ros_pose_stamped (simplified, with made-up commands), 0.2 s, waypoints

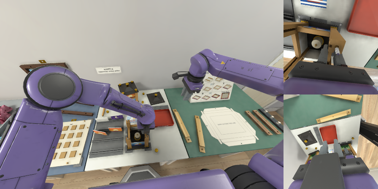R 449 -290 303, 0 0 -100, -100 3 0, 22. L 359 -59 98, 0 0 -100, -2 -100 0, 22. Base. Camera 129 -9 701, 67 -8 -74, -11 -99 0
right_pose: {position: {x: 0.4494, y: -0.2898, z: 0.3028}, orientation: {x: -0.697, y: 0.717, z: -0.001, w: 0.002}}
right_gripper: {position: 0.0222}
left_pose: {position: {x: 0.3592, y: -0.0587, z: 0.0981}, orientation: {x: 1.000, y: -0.010, z: -0.001, w: 0.002}}
left_gripper: {position: 0.0222}
base: {forward: 0.0000, left: 0.0000, turn_left: 0.000}

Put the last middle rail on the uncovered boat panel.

right_pose: {position: {x: 0.4495, y: -0.2896, z: 0.3028}, orientation: {x: -0.697, y: 0.717, z: -0.001, w: 0.002}}
left_pose: {position: {x: 0.3601, y: -0.0564, z: 0.1207}, orientation: {x: 1.000, y: -0.010, z: -0.001, w: 0.002}}
base: {forward: -0.0001, left: 0.0000, turn_left: 0.000}
